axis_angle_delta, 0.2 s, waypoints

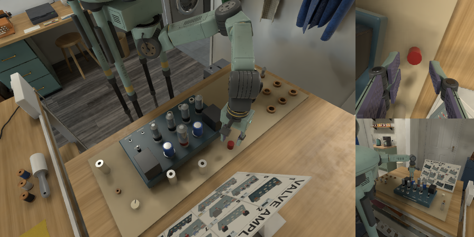R 761 -113 77, 0 -1 -100, 99 13 0, 41. Base. Camera 925 -458 655, -50 38 -77, 71 70 -12

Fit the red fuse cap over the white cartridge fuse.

position: 0.0 0.2 -1.5; rotation: 0.35 -0.20 0.91 0.3; gripper: 3.7
base: 0.0 0.0 0.0
